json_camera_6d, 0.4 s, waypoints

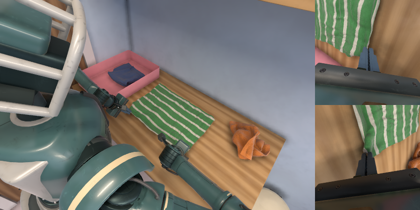R 105 214 747, 30 22 93, 59 -81 0, 2. L -159 35 921, 45 35 83, -59 81 -2, 2. Base. Camera 1475, 2 -69 -72
{"right": {"position": [0.105, 0.214, 0.747], "rotation": [-0.748, -0.551, 0.369, 0.592, -0.806, -0.003], "gripper": 0.002}, "left": {"position": [-0.159, 0.035, 0.921], "rotation": [0.673, 0.478, -0.565, -0.589, 0.808, -0.019], "gripper": 0.002}, "base": [0.000, 0.000, 0.000]}

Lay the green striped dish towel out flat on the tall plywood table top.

{"right": {"position": [0.104, 0.214, 0.746], "rotation": [-0.748, -0.552, 0.369, 0.593, -0.805, -0.002], "gripper": 0.012}, "left": {"position": [-0.159, 0.035, 0.921], "rotation": [0.673, 0.480, -0.562, -0.590, 0.807, -0.017], "gripper": 0.017}, "base": [0.000, 0.000, 0.000]}
